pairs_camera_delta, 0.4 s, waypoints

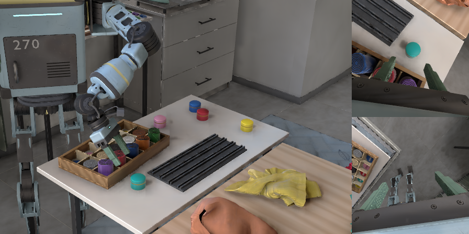R -626 -151 1666, -4 89 46, -97 9 -24, 110. L -181 131 1742, 51 83 23, -30 43 -85, 67. Base. Camera 1025, 3 -89 -46

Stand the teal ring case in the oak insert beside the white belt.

R: position x=+0 y=+0 z=+0 | L: position x=+52 y=+28 z=-11 rotation rx=-0.6 ry=+13.0 rz=+6.5 | base forward=+0 left=+0 turn_left=+0.0
